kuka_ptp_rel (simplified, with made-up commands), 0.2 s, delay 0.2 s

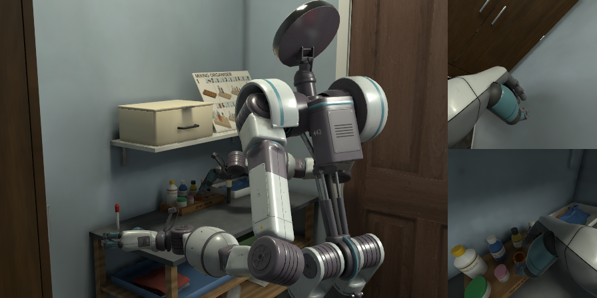R joints 64 28 -67 101 8 -64 113, 771 60 84, 31 56 -77, 88 -47 1, 28, tips 21 24 153, 22 92 154, 8 55 93. L joints -27 15 22 126 -62 -52 172, 333 614 98, 91 38 -18, 37 -93 -8, 22, tips 21 -37 154, 30 -80 155, 6 -79 155. Torso joints 511. Base. Camera -1296 1068 718, 86 -47 -19, -48 -88 0

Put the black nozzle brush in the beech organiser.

R: PTP_REL {A1 0.02, A2 0.25, A3 0.20, A4 0.49, A5 0.19, A6 -0.29, A7 -0.15}
R: GRIP(28.0)
L: PTP_REL {A1 0.03, A2 0.03, A3 0.02, A4 0.00, A5 0.06, A6 0.00, A7 -0.01}
L: GRIP(22.2)
